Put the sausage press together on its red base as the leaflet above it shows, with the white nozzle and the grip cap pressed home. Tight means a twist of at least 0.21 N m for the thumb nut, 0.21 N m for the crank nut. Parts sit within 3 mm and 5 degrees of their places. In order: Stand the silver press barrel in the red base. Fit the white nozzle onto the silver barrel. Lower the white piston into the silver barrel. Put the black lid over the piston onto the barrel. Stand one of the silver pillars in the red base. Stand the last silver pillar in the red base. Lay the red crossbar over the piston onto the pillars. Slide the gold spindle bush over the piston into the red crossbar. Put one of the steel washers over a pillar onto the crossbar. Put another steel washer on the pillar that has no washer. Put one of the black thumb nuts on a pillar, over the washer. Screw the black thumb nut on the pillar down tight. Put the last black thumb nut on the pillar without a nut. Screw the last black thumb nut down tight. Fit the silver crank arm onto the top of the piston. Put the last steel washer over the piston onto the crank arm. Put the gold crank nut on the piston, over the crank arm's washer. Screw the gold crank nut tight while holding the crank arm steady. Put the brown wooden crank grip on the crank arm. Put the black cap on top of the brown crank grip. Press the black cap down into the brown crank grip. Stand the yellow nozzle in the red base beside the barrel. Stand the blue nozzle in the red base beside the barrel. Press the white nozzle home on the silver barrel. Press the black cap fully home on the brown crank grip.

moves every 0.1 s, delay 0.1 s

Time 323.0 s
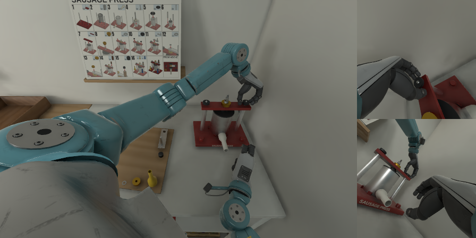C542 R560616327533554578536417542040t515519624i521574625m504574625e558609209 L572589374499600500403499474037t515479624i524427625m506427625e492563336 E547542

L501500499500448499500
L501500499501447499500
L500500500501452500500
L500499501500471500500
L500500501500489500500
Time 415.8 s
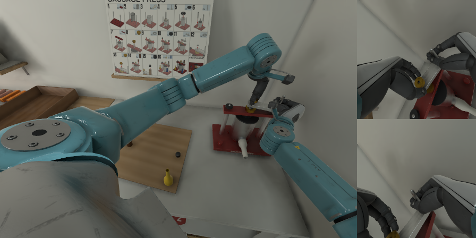C542 R595578361502516599599486500000t514541623i520548625m504546623e577569244 L574579365500600500446499416035t516478624i524428625m506428625e493558336 E547542

L500500499501469500500t499490500i500508500m500508500
L500500499501491500500t499488500i500511500m500511500
L500500501500518500500t500490500i500512500m500511500
L500501501499539501500t500499499i500499500m500498500e472505516
L499501500499549500500t501493498i499499499m500498499
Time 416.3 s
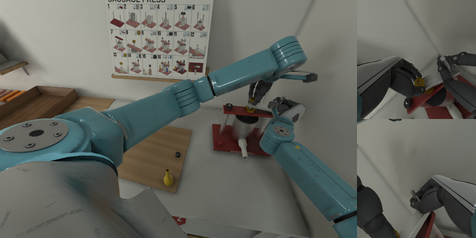C542 R595578361502516599599486500000t514541623i520548625m504546623e577569244 L574579365500600500485500401023t515473625i524434626m506435625e500557333 E547542

L499501499500551500500t501488496i499501498m500500498
L500500500500551500500t501488496i499505498m500503498
L501500500499551499500t500488497i499508498m500506498
L501499500499551499500
L500499500500548499500t500492498i499506499m500504499
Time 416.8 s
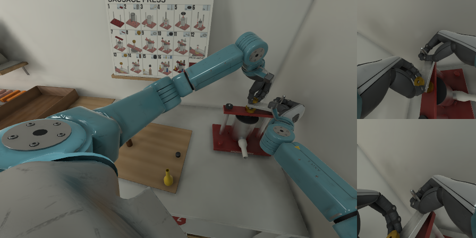C542 R595578361502516599599486500000t514541623i520548625m504546623e577569244 L574579365499600500409499458022t516470624i524433625m506434624e488559339 E547542

L501499500500531499500t500497499i500501500m500501500
L501499500500509499500t500500499i500499500m500499500
L500499500500482500500t500501500i500498500m500498500
L499500500500461501500t500501500i500497500m500497500
L500500499500452501500t500502500i500497500m500497500
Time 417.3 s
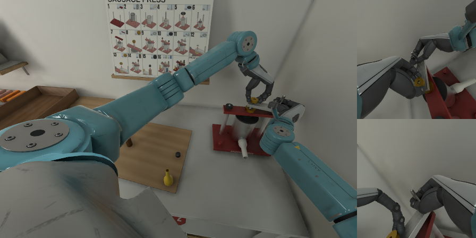C542 R595578361502516599599486500000t514541623i520548625m504546623e577569244 L574579365500600499400500491025t515473624i524432625m506433625e489556339 E547542

L501500499500450500500t500505500i500495500m500495500
L501501500500449500500t500506500i500497500
L500500500500449500500e522495491
L500500500501449500500m500498501
L500500500501452500500
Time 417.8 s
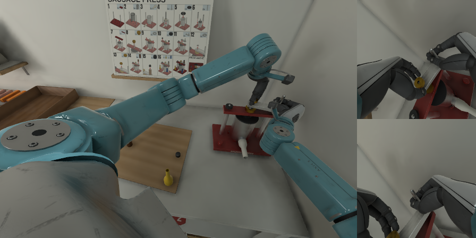C542 R595578361502516599599486500000t514541623i520548625m504546623e577570244 L574579365500600499438499421035t515478624i524427625m506428625e493558337 E547542

L500500499500470500500
L500499500500489500500
hold
hold
hold
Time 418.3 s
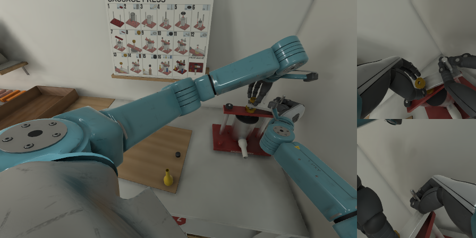C542 R595578361502516599599486500000t514541623i520548625m504546623e578569244 L574579365500600500489500401038t515480624i524427625m506427626e502555332 E547542

hold
hold
L501500499
hold
hold
hold
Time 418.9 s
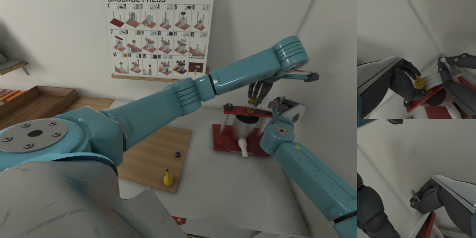C542 R595578361502516599599486500000t514541623i520548625m504546623e577569244 L574579365500600500488500401038t515480624i524427625m506427626e503555332 E547542

L500500500500499500500t500495500i500506500m500506500
L500500500500502500500t500489500i500511500m500512500
L500500500500520500500t500488500i500512500m500513500
L499500500500539500500t500489500i500506500m500506500
L499500501500548500500t500500499i500501500m500502499
L499501500500549500500t500492497i499504498m500505497
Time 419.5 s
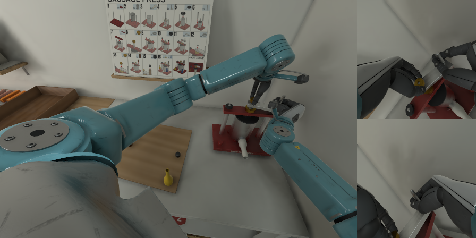C542 R595578361502516599599486500000t514541623i520548625m504546623e578569244 L574579365500600500453500412022t516473625i524436626m506435627e497557335 E547542

L500501500500550500500t500485495i499508497m500509496e477499511
L500500500499550500500t500480494i498510497m500510496
L499499501499550500500m500510496
L500499501500547499500t500485496i499507498m500508497
L500499501500530499500t500495499i500502499m500503499
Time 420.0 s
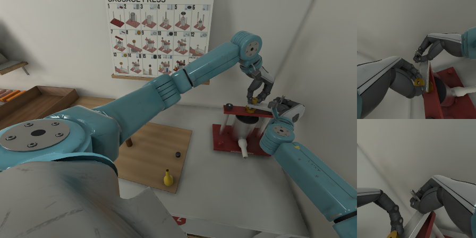C542 R595578361502516599599486500000t514541623i520548625m504546623e577569244 L574579365499600500402499482020t517472624i524437625m506436626e488557339 E547542

L500499500500509499500t500501500i500499500m500499500
L500500500500483500500t500502500i500499500
L500500500500462500500t499502500i500498500m500498500
L500500500500453500500t500502500i500498500m500498500
L500500500500451500500t499506500i500493500m500493500
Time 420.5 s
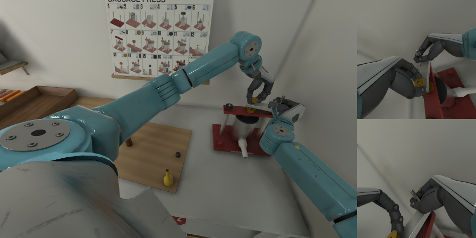C542 R595578361502516599599486500000t514541623i520548625m504546623e577569244 L574579365500600500406500465026t517475624i524434626m506433626e488557339 E547542

L500500500500451500500t499506500i499491499m500493499
L500500500500451500500i500493500
L501500500500451500500t499501500i500497500
L501500499500453500500t499495500i500503500m500504500
L500500499500470500500t499489500i500509500m500510500
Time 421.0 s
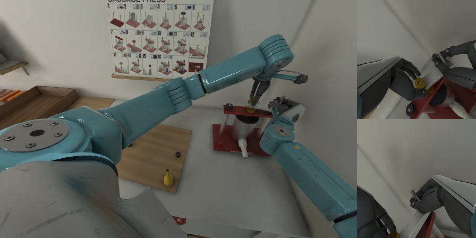C542 R595578361502516599599486500000t514541623i520548625m504546623e577569244 L574579365500600500469500405039t516480624i524426625m506426625e496557335 E547542

L500500500500491500500t500487500i500512500m500512500
L499501501500518500500t500489500i500512500m500511500e486501509
L500501500500539500500t500497499i499499500m500500499
L500501500500548500500t501489496i499501498m500501498
L500501500500550500500t502482493i498504497m500504496
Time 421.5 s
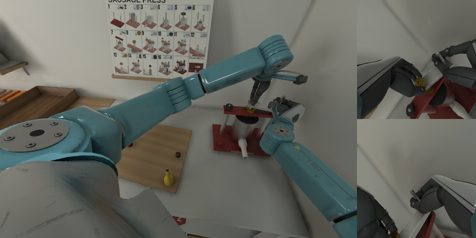C542 R595578361502516599599486500000t514541623i520548625m504546623e577570244 L574579365500600500452500412023t515473625i524434626m506435626e496557336 E547542

L500500500500550500500t502482494i499508497m500507497
L501499500499550500500t501482494i499510497m500508497
L501499500499550500500t501483495i499510498
L501499500500547499500t500487496i499507498m500506498
L501499499500530499500t500495499i499502500m500502500
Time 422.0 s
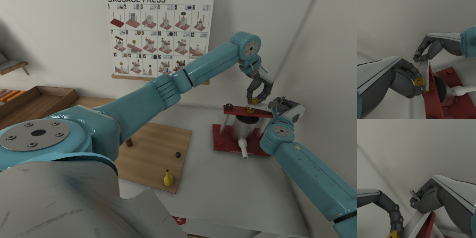C542 R595578361502516599599486500000t514541622i520548625m504546623e577570244 L574579365499600500401499484021t516471624i524434625m507436624e488557339 E547542

L501499499500509499500t500501500i500499500m500499500
L500499499500483500500i500498500m500498500
L500500500500462501500t500501500i500497500m500497500
L500500499500452501500t501501500i500497500m500497500
L500500499501450500500t501505500i500495500m500495500
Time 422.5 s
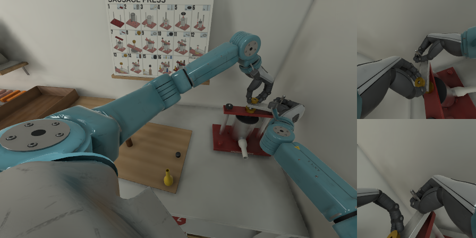C542 R595578361502516599599486500000t514541622i520548625m504546623e577570244 L574579365500600499403499475026t515474624i524432625m507433624e488557339 E547542

L500500500501450500500t500506500m500495500
L500500501500449500500e522495491
L501500500500450500500m500498501
L501500500501453500500
L500500499501470500500
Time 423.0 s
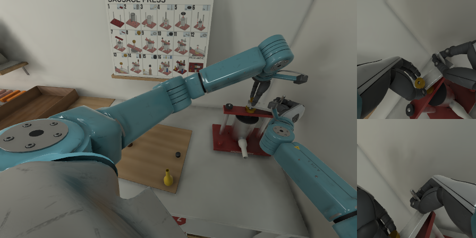C542 R595578361502516599599486500000t514541623i520548625m504546623e577570244 L574579365500600499469499405037t515479624i524427625m507427625e496556336 E547542

Lm500499500
hold
hold
L500500500500499500500t500497500i500502500m500503500
L500500500500502500500t500491500i500507500m500509500
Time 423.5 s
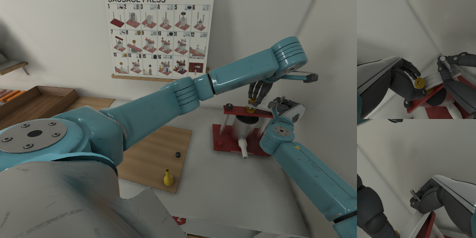C542 R595578361502516599599486500000t514541622i520548625m504546623e577570244 L574579365500600500486500401038t515480624i524427625m507426625e502555332 E547542

L500500500499520500500t500488500i500511500m500512500
L500501501499539500500t500489500i500511500m500512500
L499501501500548500500t500500499i500499500m500500499
L499501500500550500500t499495498i500498499m500501498e471502514
L500501500500550500500t499490496i499500499m499503497
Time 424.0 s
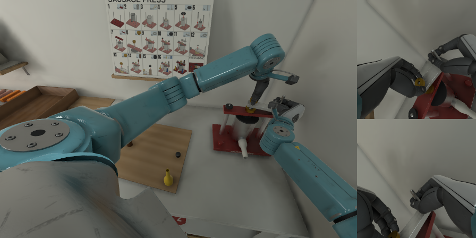C542 R595578361502516599599486500000t514541622i520548625m504546623e577570244 L574579365500600500437500423024t516473625i524435625m507435626e493557337 E547542

Rt504517493 L500499500500550499500t499488497i499504499m499505498
L500499500499550499500
L501499501499547499500t499492498
L501499500500530499500t500498500i500501500m500502500
L501499500500509499500t500501500i500499500m500499500
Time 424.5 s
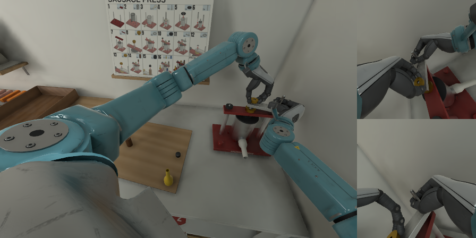C542 R595578361502516599599486500000t514541622i520548625m504546623e577570244 L574579365500600499400500498022t517472624i523434625m506435625e489555339 E547542

L501499500500483500500t500501500i500498500m500498500
L500500500500462501500t500502500i500497500m500497500
L500500500500452501500t500502500i500496500m500497500
L500500499500450500500t499504500i500495500m500495500
L501500499500450499500t499504500i500496500
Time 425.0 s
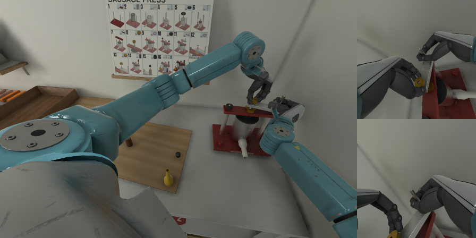C542 R595578361502516599599486500000t514541622i520548625m504546623e577570244 L574579365499600500414499450029t517475624i524430625m506431625e487557340 E547542

L501500500500450500500t499504500m501496500
L501500500500450500500t499503500
L500500500500453500500t499497500i500502500m500503500
L500500500501470500500t499490500i500508500m500509500
L500500500501491501500t499488500i500511500m500512500
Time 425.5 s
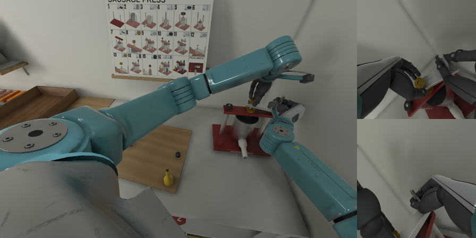C542 R595578361502516599599486500000t514541622i520548625m504546623e577570244 L574579365501600500482500402034t516477624i524428625m506428625e499556334 E547542

L500500500500518500500t500489500i500511500m500511500e486501509
L500500501499539500500t500499499i500499500m500500499
L499501500500548500500t501493497i499499499m500500498
L500501499500550500500t501488496i499501498m500502497
L500500499500550500500t500490497
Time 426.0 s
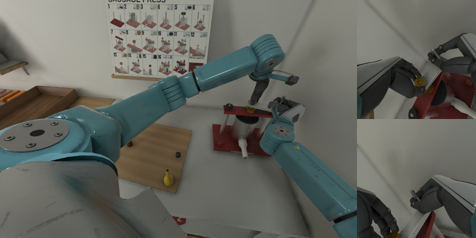C542 R595578361502516599599486500000t514541622i520548625m504546623e577570244 L574579365499600500436500423023t516472624i524433625m506434625e492557337 E547542

L500499500499550500500i500505499
L501499501499550499500t500491498m500504499
L501499500500546499500t500493498i500504499m500503499
L501499499500530499500t500497500i500501500m500501500
L500499499500509500500t500500499i500499500m500499500
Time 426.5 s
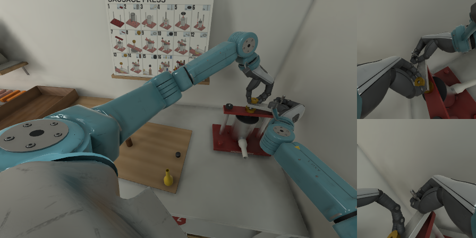C542 R595578361502516599599486500000t514541622i520548625m504546623e577569244 L574579365500600500400500497022t515471624i524433625m506435625e489555339 E547542

L500499499500483500500t500501500i500498500m500498500
L500500500500462501500t500501500i499497500m500497500
L500500499500452501500t501502500i500496500m500497500
L500501499501450500500t501505500i500495500m500495500
L501501500501450500500t500505500i500497500e512498495
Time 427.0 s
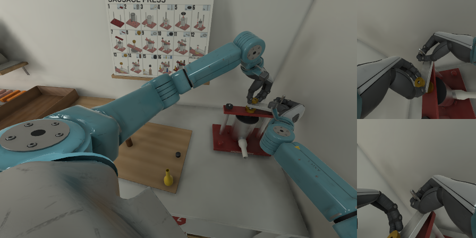C542 R595578361502516599599486500000t514541622i520548625m504546623e577570244 L574579365499600499414499450029t515474624i524430625m506431625e487557340 E547542

L500500500500450500500m500496500
L500499500500450500500
L500499500500453500500t500501500
L500500500500470500500
L500500500
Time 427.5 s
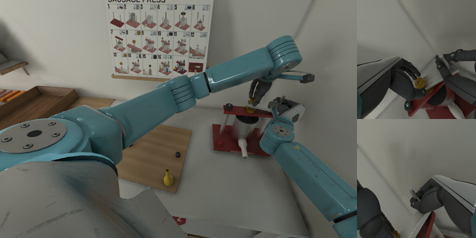C542 R595578361502516599599486500000t514541622i520548625m504546623e577569244 L574579365500600500482500402037t515479624i523427625m506427625e499555334 E547542

hold
hold
L501501500500500500500t500498500i500502500m500502500
L500501500500502500500t500492500i500507500m500507500
L500501500500519500500t500489500i500511500m500511500
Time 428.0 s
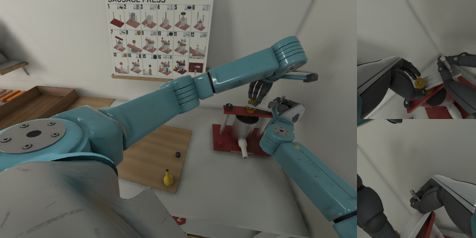C542 R595578361502516599599486500000t514541622i520548625m504546623e577569244 L574579365500600500486500401036t515478624i523428625m506428625e501554333 E547542

L500500500500538500500t500489500i500511500m500511500
L499500500500548500500t500501500i500499500m500499500e466504517
L499500500500550500500t500496498i500498499m500499499
L499500500499550500500t499491497i499501499m500501498
L500500500499551499500t500488496i499505498m500504498
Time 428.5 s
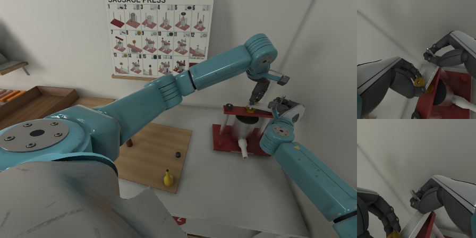C542 R595578361502516599599486500000t514541622i520548625m504546623e577570244 L574579365499600500424499435025t516473624i524433625m507433625e490556339 E547542

L500500501499551499500t500491498
L501499500500547499500t500492498i500506499m500504499
L501499500501530499500t500498500i500502500m500501500
L501499500500509499500t500501500i500499500m500499500
L500500500500482500500t500501500i500497500m500497500
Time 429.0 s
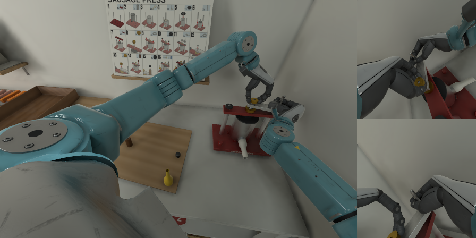C542 R595578361502516599599486500000t514541622i520548625m504546623e577570244 L574579365500600500400500502023t516472624i524434625m507434625e489554339 E547542

L500500499500461501500t500501500i500497500m500497500
L500500499500452500500t500502500i500496500m500496500
L501500500500450500500t501504500i500496500m500496500
L500501500500450500500t500504500
L501500500501450500500t500504500i500498500
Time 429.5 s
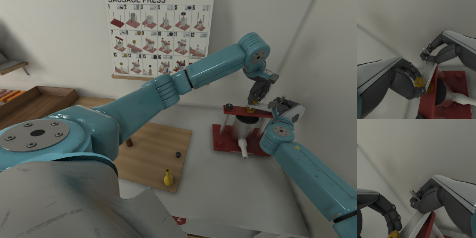C542 R595578361502516599599486500000t514541622i520548625m504546623e577570244 L574580365500600499424499435032t516476624i524428625m507429624e487556340 E547542

L500499500501450500500m500498500
L500499500500453500500t499497500i500502500m500501501
L500500500500469500500t500491500i500508500m500507501e523491489
L500501500500491501500t500489500i500511500m500511500
L500500500500518501500t500490500i500511500m500512500
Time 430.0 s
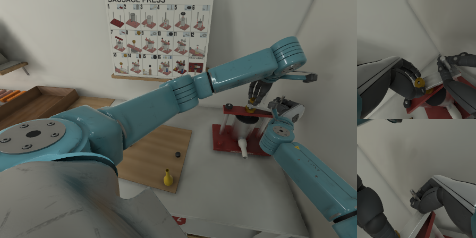C542 R595578361502516599599487500000t514541622i520548625m504546623e577569244 L574579365500600500487500401027t515474624i524432625m507431626e501554333 E547542

L500500500500539500500t500499500i500499500m500499500
L499501500500548500500t500494498i499499499m500500498
L499501500499550500500t500488496i499501498m500502497
L500500500499550500500i499504498m500504497
L500499501500550499500t499488497i499507499m500507498
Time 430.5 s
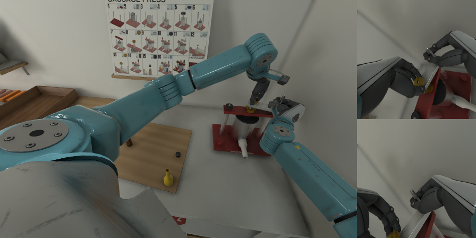C542 R595578361502516599599486500000t514541622i520548625m504546623e577569244 L574579365499600500424499435022t516471624i524434625m507433625e489556339 E547542

L500499501500551499500t499489497
L501499501499547499500t499492498i500505499m500505499
L501499500499530499500t500497499i500501499m500501499
L501499500500509499500t500501500i500499500m500499500
L500499500500483500500i500497500m500498500
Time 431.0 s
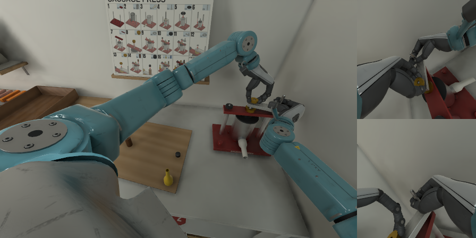C542 R595578361502516599599486500000t514541622i520548625m504546623e577569244 L574579365500600500400500501023t517472624i524434625m507434625e489554339 E547542

L500500500500462501500t500501500i500497500m500497500
L500501500500452500500t500502500i500497500m500497500
L500500500500450500500t500506500i500495500m500495500e502500499
L500500500500450500500t499507500m500496500
L501499500500450500500t499505500
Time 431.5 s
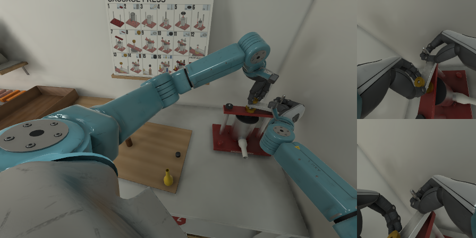C542 R595578361502516599599486500000t514541622i520548625m504546623e578569244 L574579365499600500424499435032t516476624i524429625m507429625e487556340 E547542

L501500499500449500500
L501500499500453500500
L500500499501470500500
L500500500
L499500500500498500500
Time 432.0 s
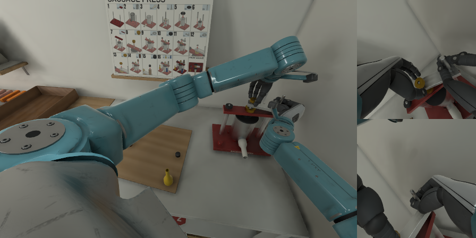C542 R595578361502516599599486500000t514541622i520548625m504546623e577569244 L574579365500600500487500401038t516480624i524427625m507427625e501553334 E547542

L500500500
Lt500496500i500502500m500502500
Lt500491500i500507500m500508500
L500500500500503500500t500487500i500511500m500511500
L500501500500519500500t499488500i500511500m500511500
L500501500499538500500t500499499i500498500m499498500e471504516
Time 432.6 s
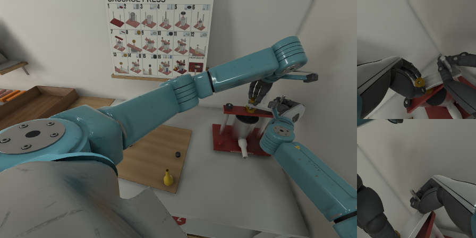C542 R595578361502516599599486500000t514541622i520548625m504546623e577569244 L574579365500600500486500401025t516473625i524433625m507433625e501553333 E547542

L500501501499548500500t500495498i499499499m499499499
L500501500500550500500t501489496i499501498m499501498
L500500500500550500500i499505498m500504498
L500500500500551499500t500488497i499507499m500506498
L500499501499550499500
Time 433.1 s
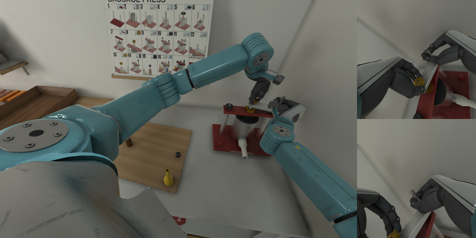C542 R595578361502516599599486500000t514541622i520548625m504546623e577569244 L574579365499600500418499442023t516471624i524433625m506433625e487555340 E547542

L500499500500547499500t500492498i499504499m500504499
L501499500500531499500t500497499i500501499m500501499
L501499500500510500500t500501500i500499499m500499500
L500499500501485500500t500501500i500498500m500498500
L500500500501467500500t500501500i500497500m500497500
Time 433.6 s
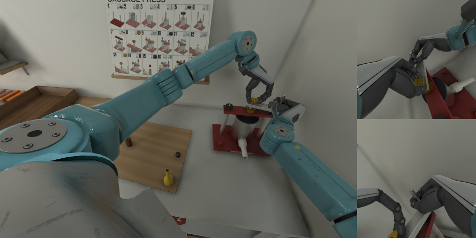C542 R595578361502516599599486500000t514541622i520548625m504546623e577569244 L574579365500600499400500502024t517472624i524434625m506433624e489553340 E547542

L499501500500458500500t500501500i500497500m500497500
L500500499500457500500t500504500i500496500m500496500
L501500499500457500500i500498500
L501500500500457500500t500504500e516494495
L500500500500457500500i500499500m500499500
